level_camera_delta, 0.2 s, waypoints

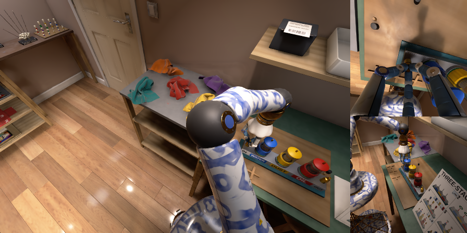R 338 593 335, 4 100 -3, 70 -5 -71, 3, tips 0 -10 146, 8 4 146, -9 5 146. Base. Camera 681, 0 78 63, 100 0 0

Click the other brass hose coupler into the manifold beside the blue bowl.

R500498500500500500497t500499500i501500500m499500500 B500500500
